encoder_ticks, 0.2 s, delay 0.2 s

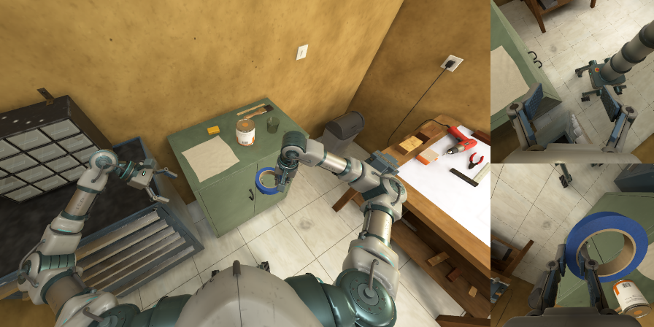R joints 75 48 -62 119 -91 109 -86, 407 -213 357, 0 2 -100, 42 91 2, 17. L joints 52 56 -35 105 -66 93 -57, 423 199 389, -15 -68 -72, -98 21 0, 88. Torso joints 428. Base. Head -8 54. Camera 65 -32 991, 58 -7 -81, -14 -99 -1
2906,2592,1345,3407,1012,3289,1064,17,2639,2686,1652,3246,1302,3102,1403,88,428,0,0,2048,1958,2662

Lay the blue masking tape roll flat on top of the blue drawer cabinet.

2912,2577,1341,3408,1012,3296,1079,0,2630,2697,1659,3242,1310,3103,1389,88,428,21,96,2130,1960,2662
